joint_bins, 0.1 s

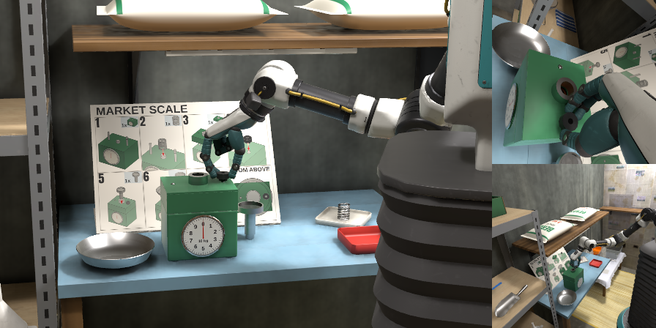R joints 15 35 90 35 -67 1, 520 -425 171, 0 0 -100, 100 -1 0, 21, tips 15 28 125, 24 65 126, 5 63 125, -10 42 56, -22 42 51. Torso joints 433. Base. Camera 62 1148 620, 24 -94 -26, -97 -25 1

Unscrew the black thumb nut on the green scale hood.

127 122 130 109 125 150 75 128 126 128 128 130 128 128 130 128 128 128 129 128 127 129 128 128 128 128
